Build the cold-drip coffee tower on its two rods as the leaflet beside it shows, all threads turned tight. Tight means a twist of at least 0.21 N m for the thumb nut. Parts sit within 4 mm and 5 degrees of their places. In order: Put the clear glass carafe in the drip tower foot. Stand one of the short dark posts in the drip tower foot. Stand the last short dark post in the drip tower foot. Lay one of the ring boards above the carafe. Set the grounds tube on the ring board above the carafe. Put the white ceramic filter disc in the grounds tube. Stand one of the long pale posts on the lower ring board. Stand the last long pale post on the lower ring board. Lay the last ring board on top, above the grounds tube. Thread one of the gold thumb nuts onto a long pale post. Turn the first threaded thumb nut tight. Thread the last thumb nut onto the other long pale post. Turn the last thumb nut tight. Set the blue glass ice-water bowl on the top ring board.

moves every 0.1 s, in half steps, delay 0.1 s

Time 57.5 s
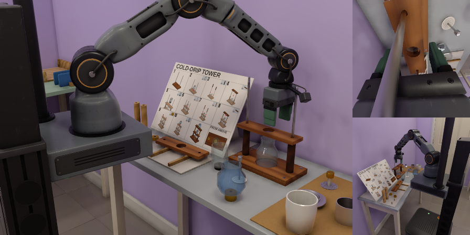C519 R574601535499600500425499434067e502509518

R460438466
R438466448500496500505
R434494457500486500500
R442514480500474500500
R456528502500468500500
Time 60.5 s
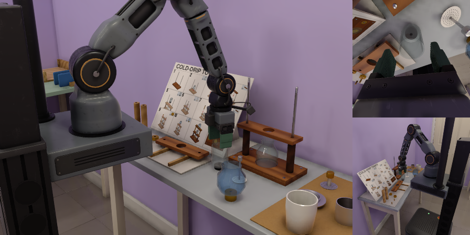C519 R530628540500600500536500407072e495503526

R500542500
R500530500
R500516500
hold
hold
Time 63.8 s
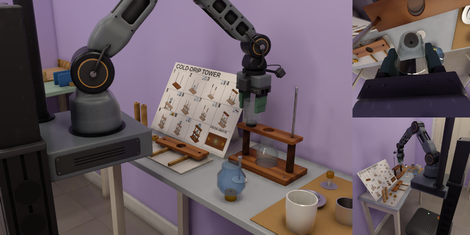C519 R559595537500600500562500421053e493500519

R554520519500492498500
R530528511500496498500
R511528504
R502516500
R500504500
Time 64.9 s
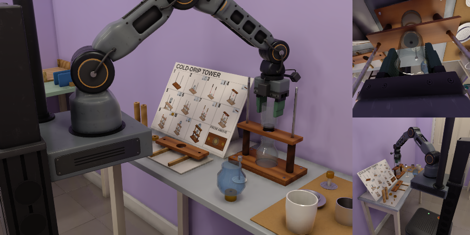C519 R569602540500600500566500425053e500508521

R498516500
R500516500
R500510500
hold
hold
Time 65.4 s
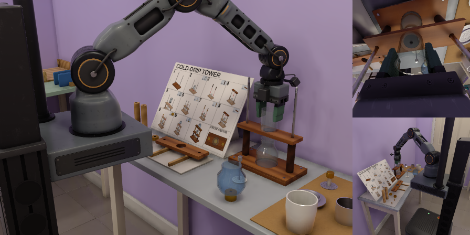C519 R569605540500600500566500425053e501509522

R500502500500498500512
hold
hold
hold
hold
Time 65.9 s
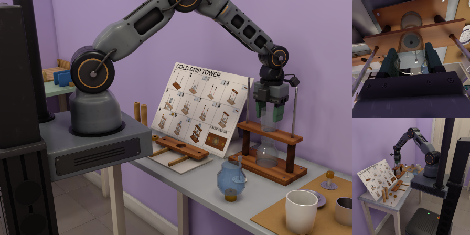C519 R569605540500600500566500425062e501509522

hold
R500496500
R500478500
R498458498
R490440492
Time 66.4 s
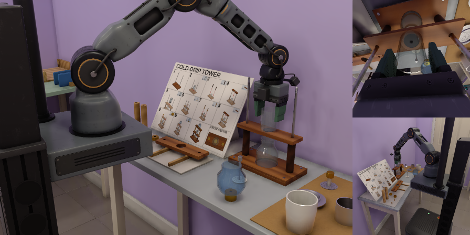C519 R569601540500600500566500425065e499507521

R478438479500500500469
R459466463
R442504449
R443542451
R450570458
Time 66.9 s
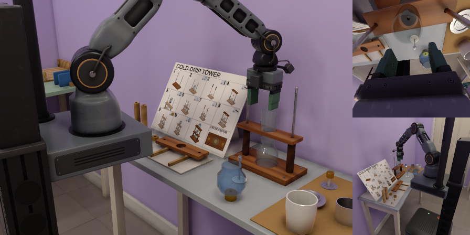C519 R559595531501600500566500425065e491497516

R455582463
R457580463
R460570466
R464562470
R474546478
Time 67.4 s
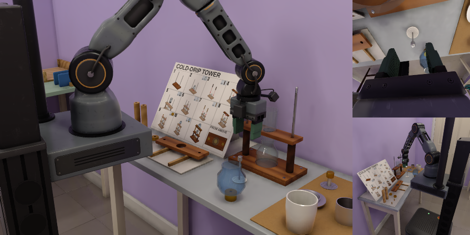C519 R547616521500600500566500425046e495500513

R483528487
R493514493
hold
hold
hold
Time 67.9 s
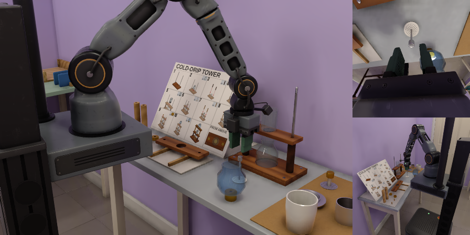C519 R544621519500600500566500425034e497502512

hold
R500512500
R500528500
R500536500
R500538500
R500532500
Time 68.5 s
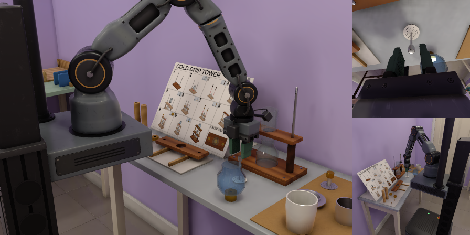C519 R544630519500600500566500425034e501506513

R500522500
hold
R500502500
R500500500500502500466
hold
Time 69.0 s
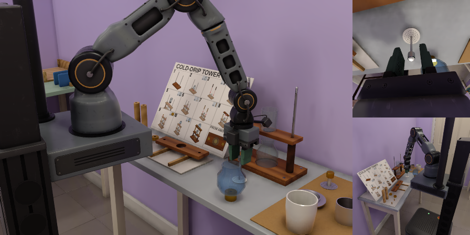C519 R544631519500600500566500425034e502508513

hold
hold
hold
hold
hold
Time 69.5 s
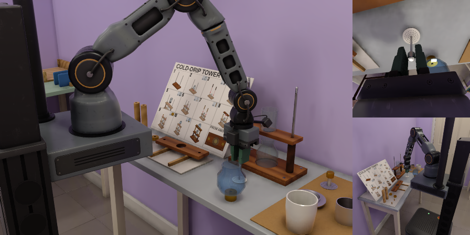C519 R544632519500600500566500425013e502508513

hold
hold
hold
R500480500
R500458500
R502436502
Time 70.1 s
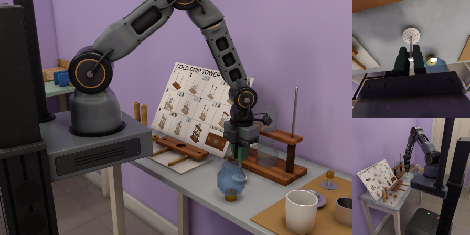C519 R544627519500600500566500425012e500505513

R507420505
R510410510
R515406514
R522406519
R528410523
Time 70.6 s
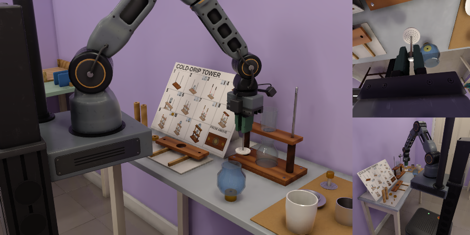C519 R547602522501600500566500425012e487494512

R533414527
R536416530
R538418532
R541420536
R548434542
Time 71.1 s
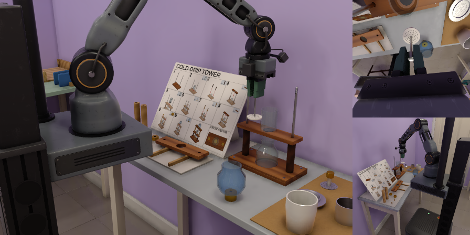C519 R557578530500600500566500425012e483491514

R553454548
R550490544
R543520535
R523532518
R509530507
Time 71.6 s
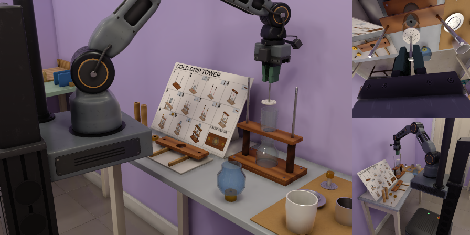C519 R569577540500600500566500425012e492499519

R500518500
hold
hold
R500498500
R500500500
R500504500500498502500
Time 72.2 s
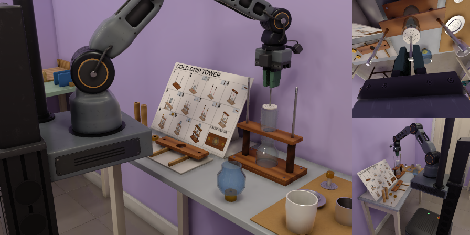C519 R569579541500600500566500425012e493499520

R500508500
R500510500
R500510500
R500506500
hold
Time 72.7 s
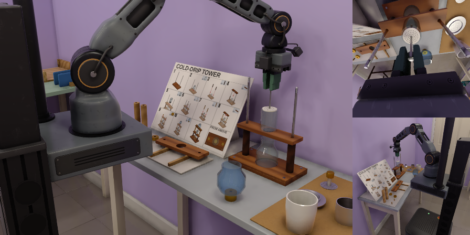C519 R569581541499600500566500425012e494500520

hold
R500522500
R500544500
R500558500
R500556500
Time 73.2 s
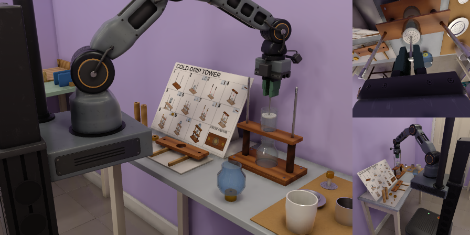C519 R569589541499600500566501425012e496503520

R500546500
R500530500
R500514500
hold
R500500500
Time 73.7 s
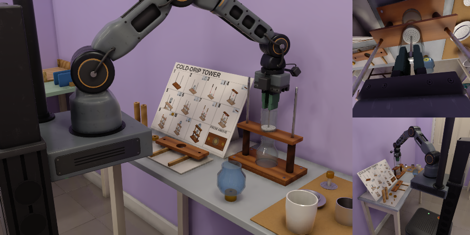C519 R569597541500600500566500425012e498506521

hold
R500500500500500500513
hold
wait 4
R500496500
R500478500
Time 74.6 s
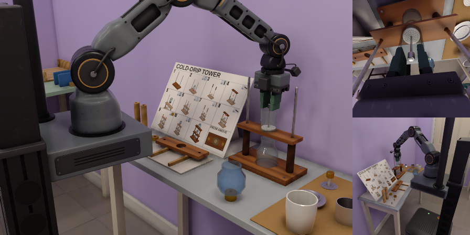C519 R569596541499600500566500425025e498506521

R495458497
R475448482
R452452472500498500515
R432474494500490500500
R417498527500480500500
